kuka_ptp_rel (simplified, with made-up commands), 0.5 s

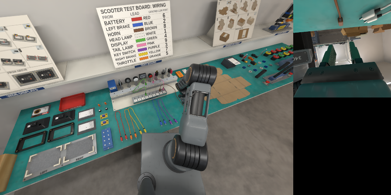R joints 12 52 98 -39 75 -23, 395 -190 885, -64 -48 -60, 59 -80 0, 40. Torso joints 543. Base. Head 0 55. Camera 12 166 1559, 57 0 -82, 0 -100 0

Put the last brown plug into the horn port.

PTP_REL {A1 1.17, A2 5.27, A3 -4.60, A4 2.45, A5 1.90, A6 2.07}
